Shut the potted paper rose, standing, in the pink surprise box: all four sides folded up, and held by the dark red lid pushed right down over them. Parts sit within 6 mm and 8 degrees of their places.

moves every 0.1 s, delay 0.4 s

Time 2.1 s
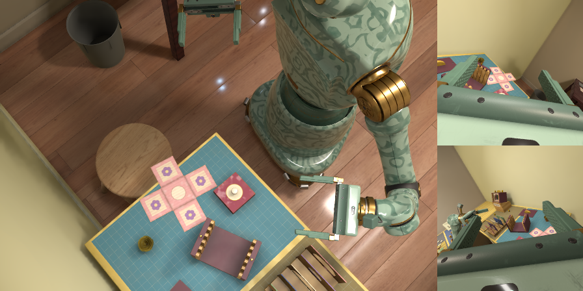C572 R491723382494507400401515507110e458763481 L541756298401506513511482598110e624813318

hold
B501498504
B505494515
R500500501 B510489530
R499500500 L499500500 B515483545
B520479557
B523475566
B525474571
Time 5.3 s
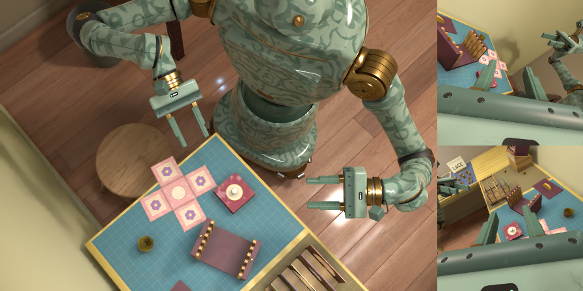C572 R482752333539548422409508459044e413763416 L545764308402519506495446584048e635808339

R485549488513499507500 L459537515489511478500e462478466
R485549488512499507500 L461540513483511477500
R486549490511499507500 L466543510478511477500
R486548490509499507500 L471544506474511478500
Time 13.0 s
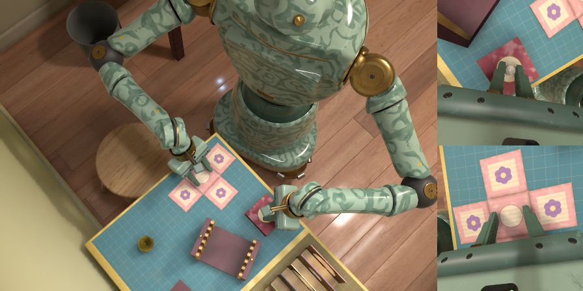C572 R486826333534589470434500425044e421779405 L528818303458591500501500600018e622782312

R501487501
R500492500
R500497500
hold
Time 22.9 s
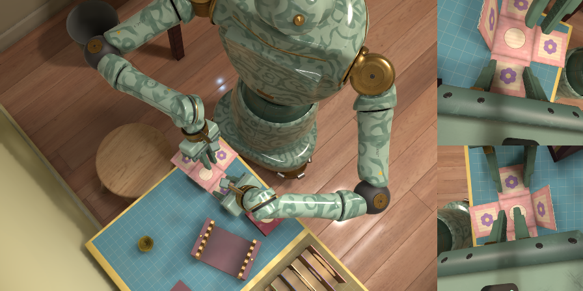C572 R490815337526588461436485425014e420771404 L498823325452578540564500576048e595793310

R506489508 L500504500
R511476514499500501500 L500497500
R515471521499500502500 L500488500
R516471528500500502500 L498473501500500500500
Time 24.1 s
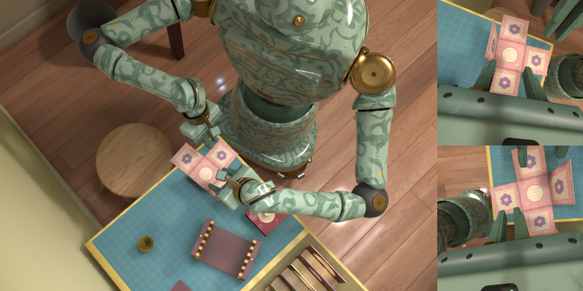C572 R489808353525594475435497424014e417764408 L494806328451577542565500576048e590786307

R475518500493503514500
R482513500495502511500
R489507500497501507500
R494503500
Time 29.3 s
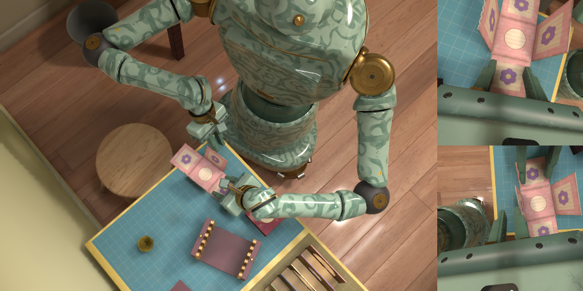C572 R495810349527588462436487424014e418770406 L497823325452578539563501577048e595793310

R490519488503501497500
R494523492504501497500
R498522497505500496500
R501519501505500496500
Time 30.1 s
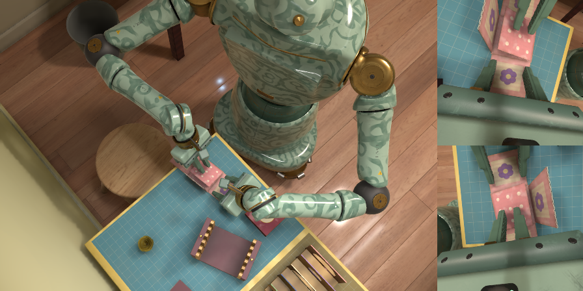C572 R486822338530589466435493424014e419775408 L497823325452578539564501577048e595793310

R517472527500500502500 L499473501
R513476531503500502500 L498462502500501501500
R494483526509500504500 L492460506502501502500
R473491515514500506500 L487466511503500503500
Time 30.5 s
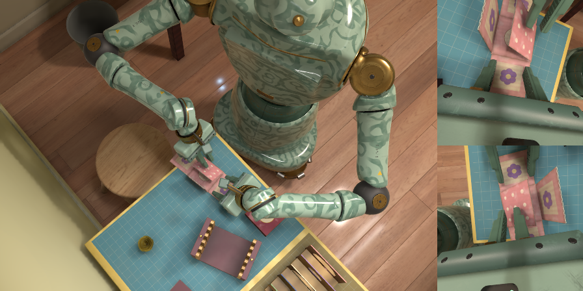C572 R489817342530589466435493424014e418774408 L497823325453579540564500577048e595793310

R458502506513501508500 L485475511503500503500
R451511502509501511500 L489484509502500503500
R455517500502502514500 L494492506
R461520499497502516500
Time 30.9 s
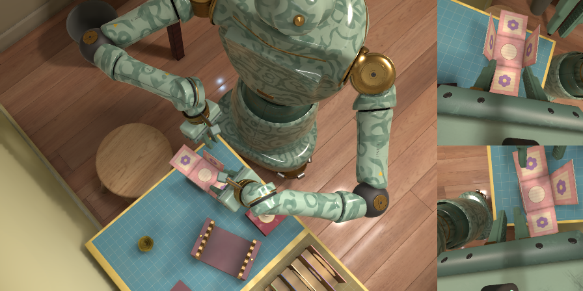C572 R490808352526593473435496424014e417767407 L495808327451577541565500576048e592787307

R469520500494503516500
R476518500493502514500
R483512500494502510500
R489507500496501507500
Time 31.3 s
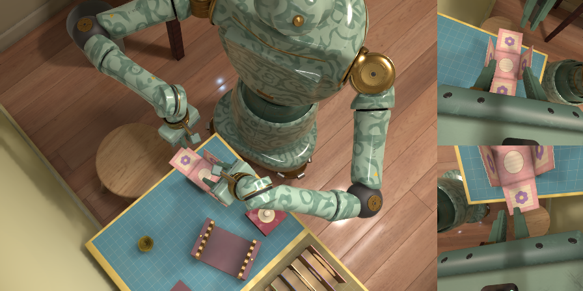C572 R472813354510598481434492425014e414761413 L491802330449575543564500577048e588786307

R495504500
R499501501
hold
hold
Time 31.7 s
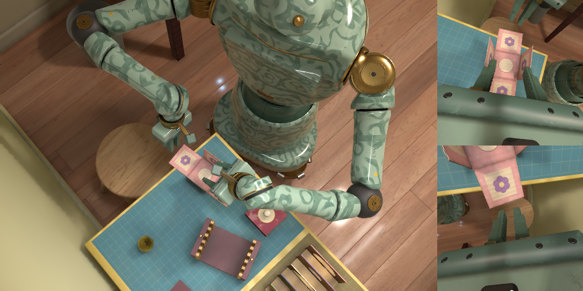C572 R462820354492596473435475428014e413761416 L491802330449574543564500577048e588786307

R500501499500500502500 L498501502500499500533
R500503498501500505500 L495502504
R500505496502499508500 L493503505500498500500
R499506496503499509500 L494504504
R500507496503499509500 L496505503
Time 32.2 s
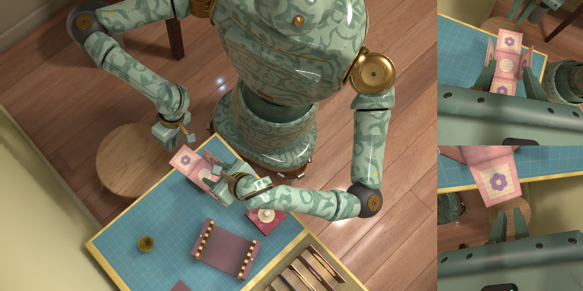C572 R461820354490596472436473429014e413761417 L491802330449574543564500577048e588786307

R500508497502499507500 L497506502500499500500
R500509498501499504500 L498507502
R500508500 L499507501
R501505500 L500505501
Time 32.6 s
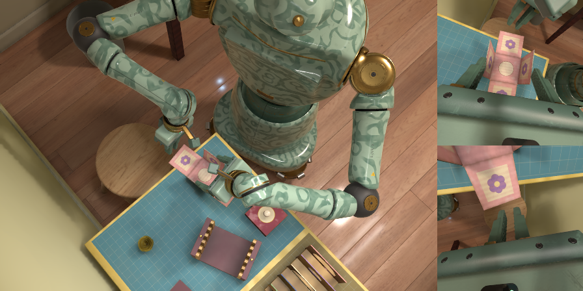C572 R461822352481595475439469427014e415760410 L489804331448574542563500578081e586787307

hold
hold
hold
R502500499
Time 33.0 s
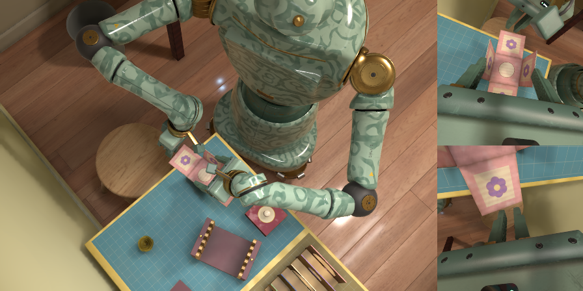C572 R461826351475594477442466426014e417760406 L488806332447574541562500579081e585788308

R504501497
R504500497
R503498498
R502494498496499496500
R503488498493499492500
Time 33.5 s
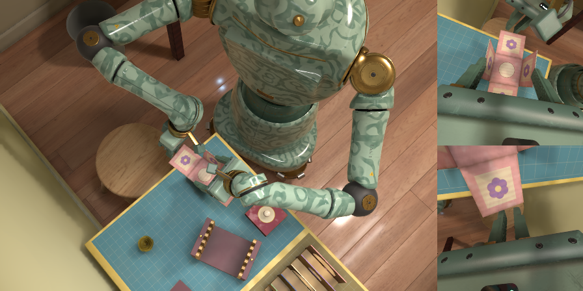C572 R461827351475594477442466426014e418760405 L488806332447574541562500579081e586789308

R504484497491500489500
R506481496491500487500
R510479492492499484500
R513479489494498482500
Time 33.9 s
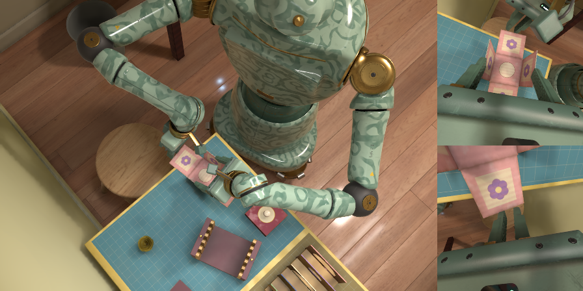C572 R462826351476594476442466426014e417761406 L488806331447574541562500579081e586788308

R517482486495498482500
R520486484495498484500
R522491482496497484500
R524496482499496485500e504510491
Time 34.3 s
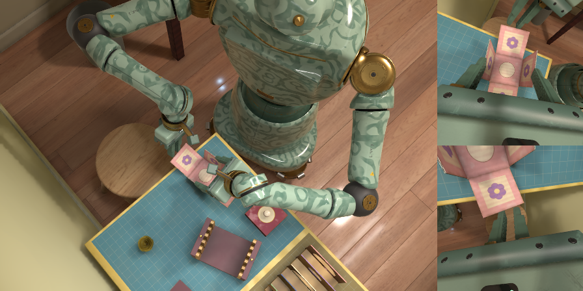C572 R464818349493593464436469430014e413762416 L488806332447575541562500579081e586788308

R524503481502495487500e507510484
R524509481504495490500
R520518484505495493500
R516525488506496495500
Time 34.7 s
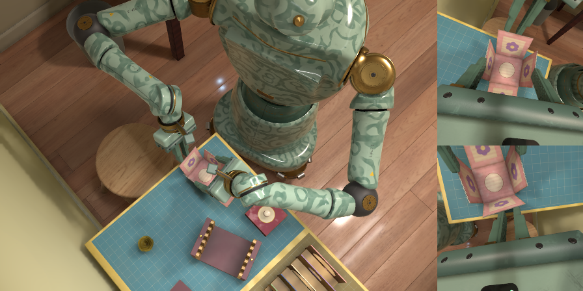C572 R472812342517590459432480429014e413766417 L488806332447574541562500579081e586789308

R509528494505497497500
R504525498503498498500 L501502501
R501515500 L502498499
L504493498
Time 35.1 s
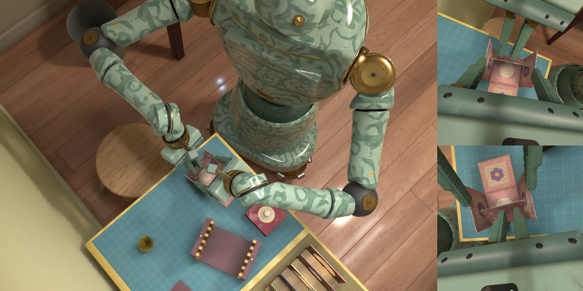C572 R481816334533588465435494424014e417771409 L488806332447574541562500579081e586789308

L505490496
L504489496
hold
L501497499
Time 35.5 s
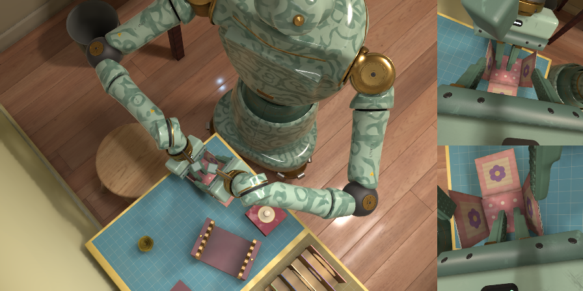C572 R484825333537588470438500422014e420776406 L488806332447574541562500579081e586788308

hold
hold
L505501496499500499460
L510503492497500497460
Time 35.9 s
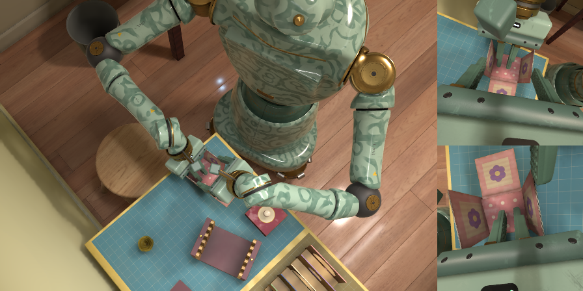C572 R484825333537588470438500422014e420776406 L490802331448574541562500579081e587786307

L516504487496500495460
L519505484495500493472
L520507484493500492500
L518509485491499492500
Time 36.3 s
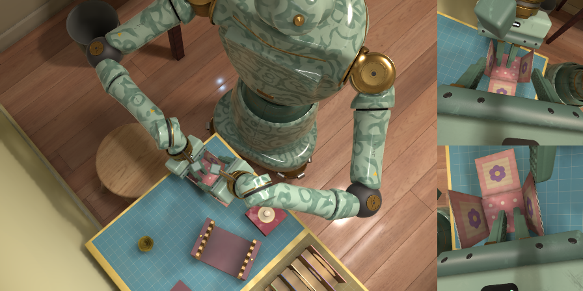C572 R484825333537588470438500422014e420776406 L491802330448575541562500579069e588786307

L515510486489498493500
L513510488489498494500
L511511489488498494500e503495499
R499505501 L510511490488498494500
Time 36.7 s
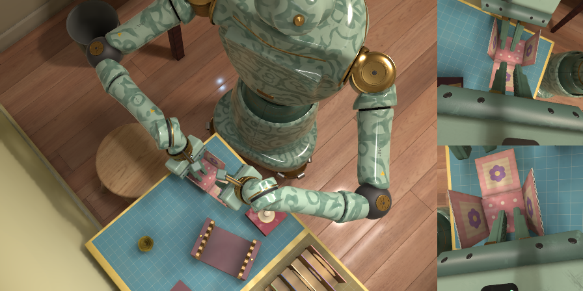C572 R484825333537588470438500422014e420776406 L498805324455582535562501579014e592781305

R497499503 L508511491488498494500
R494491505 L507511491488498495500
R489479509 L507510492488498495500
R484472514499500499500 L508509493488498495500
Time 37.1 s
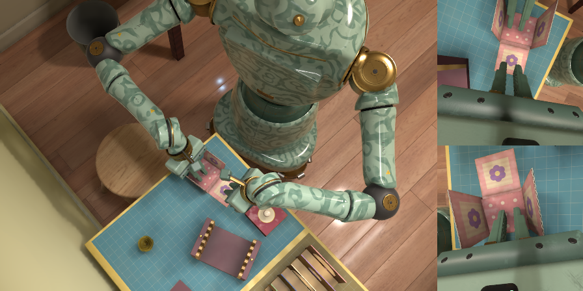C572 R484825333537588470438500422014e420776406 L504809319462590519560508580014e595778304

R481471517496500496500 L508509494488498495500
R482476518495500493500 L506509495490498496500
R489479514493500491500 L505507496492499497500
R496482509493500491500 L504504497495499498500
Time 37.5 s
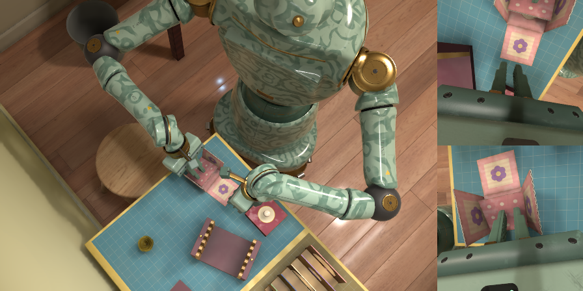C572 R481821335537588471437500422014e418773408 L507814315468595502558518579014e595775303

R500486506494500492500
R501491504496500494500
R500495502
hold
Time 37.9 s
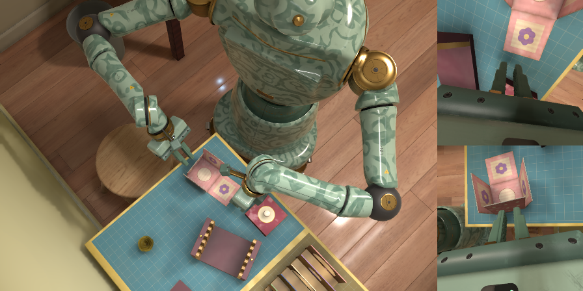C572 R475810341544582464437500422014e413771422 L509818312474596487558526577014e594773303

hold
hold
hold
hold
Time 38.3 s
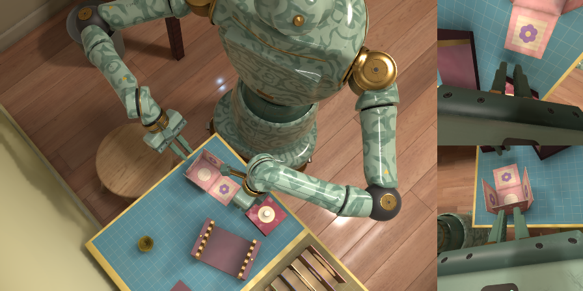C572 R474806343551576459437500422014e412772428 L510818312475596485557527577014e594773303

L500500501
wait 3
R505500497499500500540 L500501502497500499500
R509501494499500500540 L498502503495500497500
R511501493500500499540 L497503503494500497500
R511501493500500499538 L497504503494499497500e486491499
R512501493 L497505504494499496500e485489498
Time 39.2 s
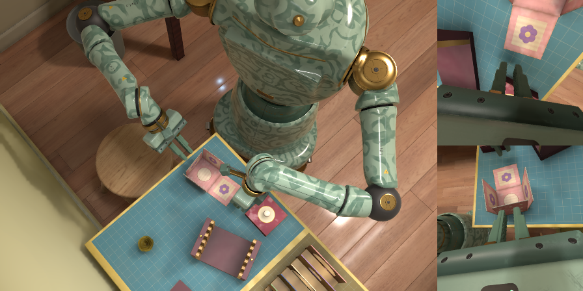C572 R474806343551576459437500422014e412772428 L510818312475596485557527577014e594773303

R512501493 L497504503494500497500e485490499
R510503493499500499500 L498505503495500497500e489492499
R508505494 L499506503496500498500e491494500
R504507498 L499507502e494497500
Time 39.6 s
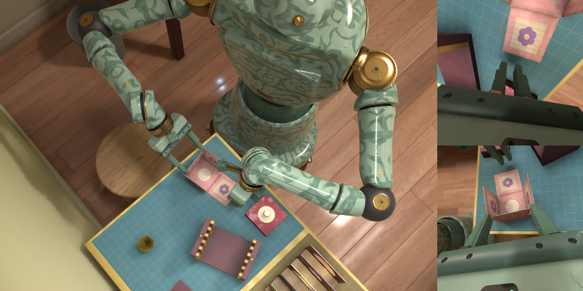C572 R479807340552575459437500422082e413773424 L509820313479595478558531575014e589771302

R502508500 L500507501e498498500
L500505501e500499500
R500506500 L500502500
hold
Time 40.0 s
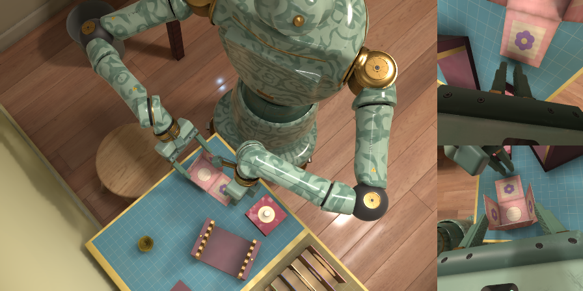C572 R483808337552574458437500422083e414775420 L508822314483594470559534573014e584767302

hold
R500506500
L499502501
L497501502
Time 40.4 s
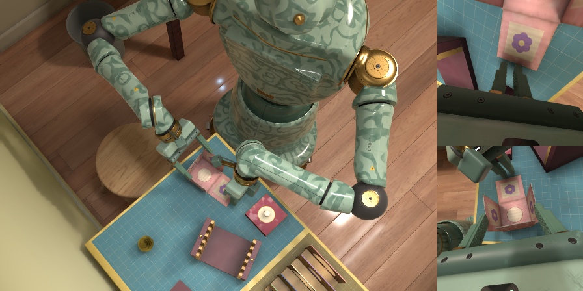C572 R483809337553574457437499422083e414776420 L508824315483594470559535573013e583766302

L496500503e494494500
L496499503e495491499
L497496502502500502500e501494499
L497492502504500506500
L496487502507500510500
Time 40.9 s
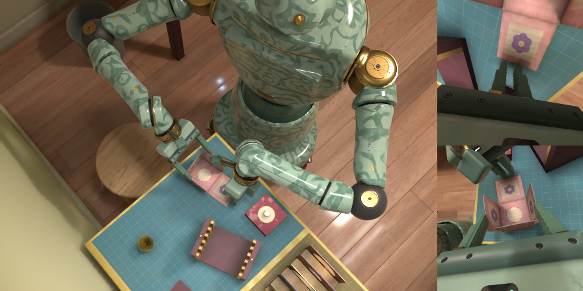C572 R483809337553574457437500422083e414776420 L507824315483594470559534573014e583766302

L494483504509500512500
L492480506512501513500
L488479509515501512500
L485480510516501510500
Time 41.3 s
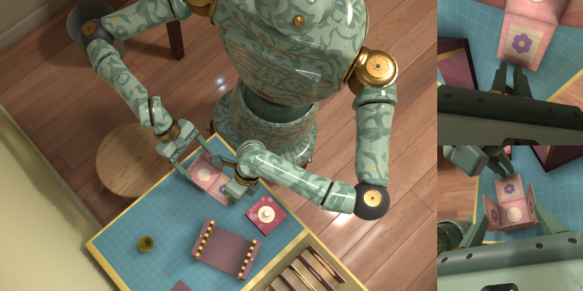C572 R483809337553574457437500422083e414776420 L507822315479594473558534574014e584764302

L482483512515502509500
L479487515515502508500
L477494517515503506500
L475500518514504503500
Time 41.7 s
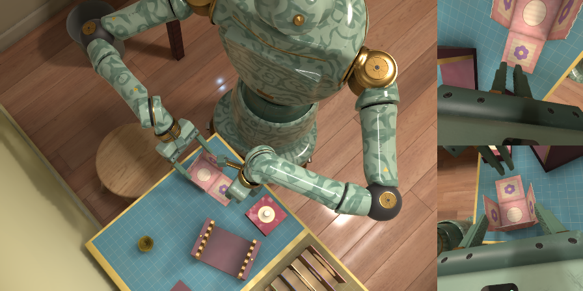C572 R483809337553574457437500422083e414776420 L503813318464593490553529580014e592767302

L475506518512505501500
L477513517509505498500
L482523514507505496500
L487528510506504495500
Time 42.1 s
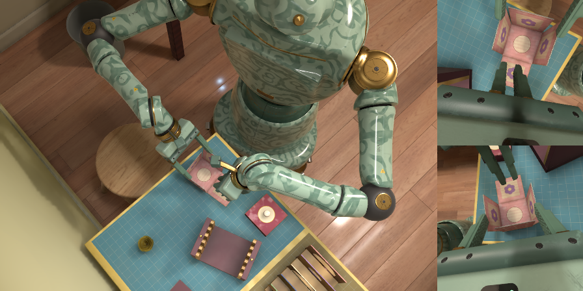C572 R483809337553574457437500422083e414776420 L494809325455589512554516583014e590771302

L494528504
R500502500 L498522501501501498500
R499495501 L500511500
R493489498501502501500
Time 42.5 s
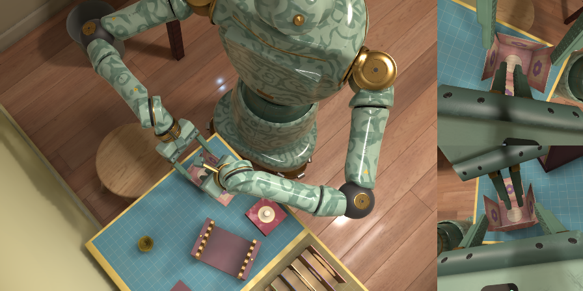C572 R483809337553574457437500422083e414776420 L486816332460588527560503580014e579776305

R483485491502506501500
R474488483503511502500
R467494476504515502500
R464499472504517502500
